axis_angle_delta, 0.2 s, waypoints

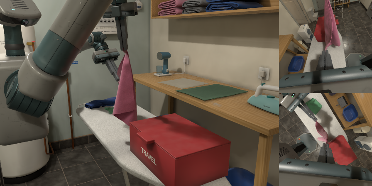R 447 -76 1293, 13 6 -99, 73 -68 5, 2. L 485 91 1134, 17 -69 -70, -98 -16 -7, 2. Base. Camera 37 -1008 1369, 44 86 -25, 89 -46 -2

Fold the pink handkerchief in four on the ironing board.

right position: -0.8 -1.1 -1.3; rotation: 0.04 -0.09 1.00 10.8; gripper: 0.3
left position: -1.6 1.6 2.0; rotation: 0.98 0.06 -0.17 8.9; gripper: 0.3
base: 0.0 0.0 0.0
